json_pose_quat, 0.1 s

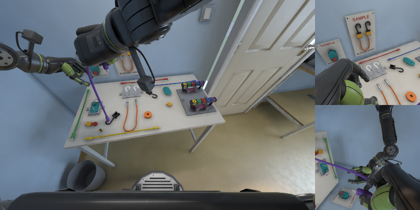R 406 168 1223, 75 27 -61, -34 94 1, 3, tips 18 35 124, 15 60 126, 6 45 62, -10 43 56, -22 42 51. L 474 301 1110, 5 -50 -86, -100 -9 -1, 22, tips 15 -21 125, 15 -72 125, 7 -44 74, -10 -40 66, -21 -39 60. Base. Head 0 50. Camera 99 3 1387, 64 0 -77, 0 -100 0
{"right": {"position": [0.406, 0.168, 1.223], "rotation": [0.437, -0.152, 0.883, 0.079], "gripper": 0.003, "thumb": [0.018, 0.035, 0.124], "index": [0.015, 0.060, 0.126], "middle": [0.006, 0.045, 0.062], "ring": [-0.010, 0.043, 0.056], "little": [-0.022, 0.042, 0.051]}, "left": {"position": [0.474, 0.301, 1.110], "rotation": [0.172, 0.713, -0.651, 0.195], "gripper": 0.022, "thumb": [0.015, -0.021, 0.125], "index": [0.015, -0.072, 0.125], "middle": [0.007, -0.044, 0.074], "ring": [-0.010, -0.040, 0.066], "little": [-0.021, -0.039, 0.060]}, "base": [0.000, 0.000, 0.000], "head": [0.001, 0.872]}

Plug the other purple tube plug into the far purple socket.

{"right": {"gripper": 0.000, "thumb": [0.019, 0.045, 0.121], "index": [0.017, 0.050, 0.123], "middle": [0.006, 0.045, 0.063], "little": [-0.021, 0.041, 0.052]}, "left": {"middle": [0.006, -0.044, 0.074], "little": [-0.021, -0.039, 0.059]}}
